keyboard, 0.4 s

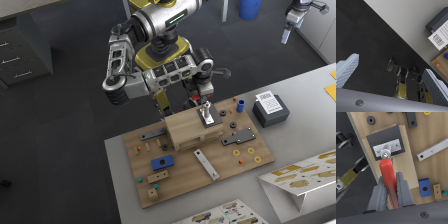R 48 828 583, 0 100 0, 24 0 -97, 16. L 448 800 875, 0 100 -1, -66 0 -75, 110. Base. Camera 1109, -9 84 53, 99 10 0

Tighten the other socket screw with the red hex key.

R> a4 f1 w9 q43 x5
